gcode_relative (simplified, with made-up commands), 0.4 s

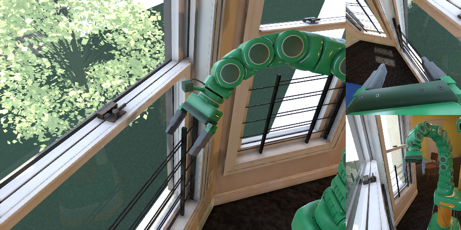R 657 -90 1345, 61 23 -76, 38 -92 3, 94. Camera 813 453 1829, -19 -79 -58, -97 24 -1

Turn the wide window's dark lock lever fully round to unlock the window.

G91 G1 X49.9 Y-64.6 Z36.9 A1.7 B0.4 C-2.5 S94.0
